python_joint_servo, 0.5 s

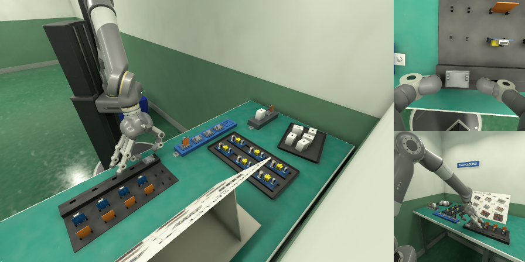R joints 55 19 -9 111 1 42 56, 334 -485 66, 17 -19 -97, -74 -67 0, 47, tips 0 -36 158, 30 122 160, 0 34 160, -30 125 157. Torso joints 619. Base. Camera 530 -987 564, 0 80 -61, 100 0 0
arm.servo_j([0.961, 0.334, -0.150, 1.944, 0.012, 0.731, 0.972])
arm.gripper.move(0.047)
arm.move_thumb(0.000, -0.036, 0.158)
arm.move_index(0.030, 0.122, 0.160)
arm.move_middle(0.000, 0.034, 0.160)
arm.move_ring(-0.030, 0.125, 0.157)
torso.move(0.619)
base.move(0.000, 0.000, 0.000)

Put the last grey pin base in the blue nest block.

arm.servo_j([0.960, 0.342, -0.149, 1.956, 0.024, 0.704, 0.977])
arm.gripper.move(0.038)
arm.move_thumb(0.000, -0.032, 0.158)
arm.move_index(0.030, 0.125, 0.156)
arm.move_middle(0.000, 0.029, 0.160)
